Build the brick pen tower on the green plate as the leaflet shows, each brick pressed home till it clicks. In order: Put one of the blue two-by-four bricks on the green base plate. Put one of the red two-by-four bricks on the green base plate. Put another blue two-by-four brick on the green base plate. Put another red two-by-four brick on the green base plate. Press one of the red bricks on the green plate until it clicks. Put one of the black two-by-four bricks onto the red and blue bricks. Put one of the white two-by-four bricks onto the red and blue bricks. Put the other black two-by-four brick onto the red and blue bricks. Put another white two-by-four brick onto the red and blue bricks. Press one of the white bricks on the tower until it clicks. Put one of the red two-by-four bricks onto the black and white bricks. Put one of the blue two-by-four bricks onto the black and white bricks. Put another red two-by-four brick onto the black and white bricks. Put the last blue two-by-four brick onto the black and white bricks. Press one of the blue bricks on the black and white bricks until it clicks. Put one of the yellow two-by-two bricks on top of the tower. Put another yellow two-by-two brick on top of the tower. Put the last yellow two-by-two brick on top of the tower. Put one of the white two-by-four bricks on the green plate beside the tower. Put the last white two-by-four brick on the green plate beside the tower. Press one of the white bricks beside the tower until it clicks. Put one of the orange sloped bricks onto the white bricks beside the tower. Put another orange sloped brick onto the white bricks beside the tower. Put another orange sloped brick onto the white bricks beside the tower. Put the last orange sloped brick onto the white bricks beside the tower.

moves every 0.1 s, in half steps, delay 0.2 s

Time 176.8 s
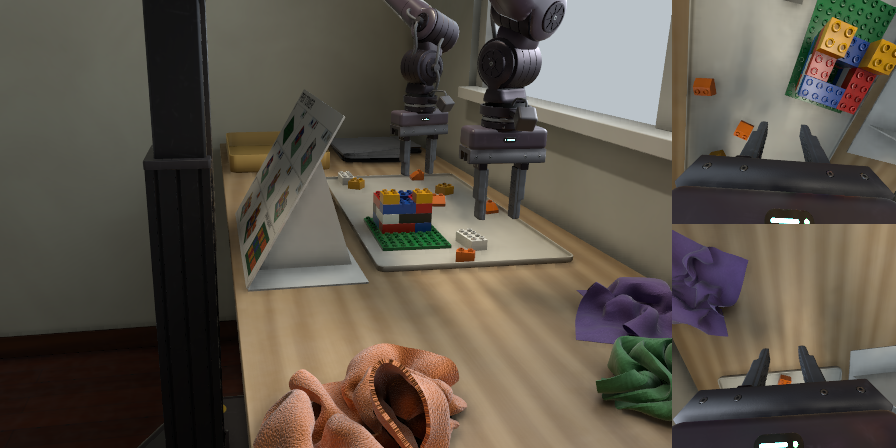C517 R559566483500600500401500486040e518456436 L544574594500600500408500461045e520470655

L542520588498482499500e483492522
L540522588500482500500
L538520585501482498500
L537518583501484498500
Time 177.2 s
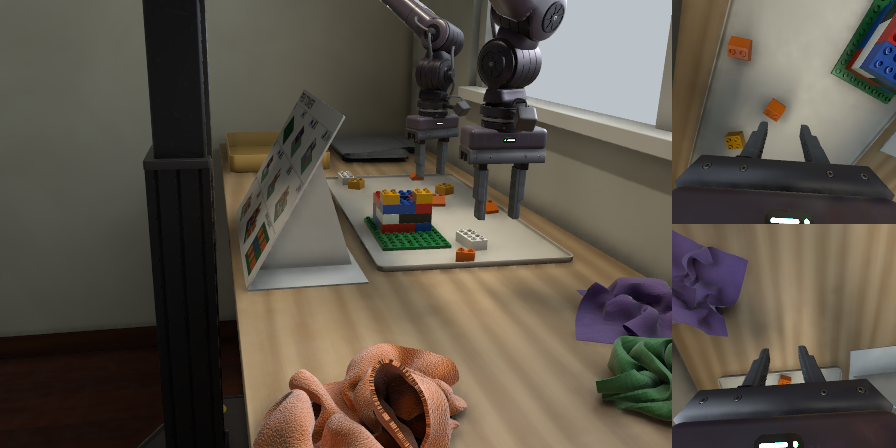C517 R559566483500600500401499486040e518456436 L554579613500600500414499449045e515468662

L532516573500486500500
L526512557500488500500
L518508538500492500500
L510504524501496498500
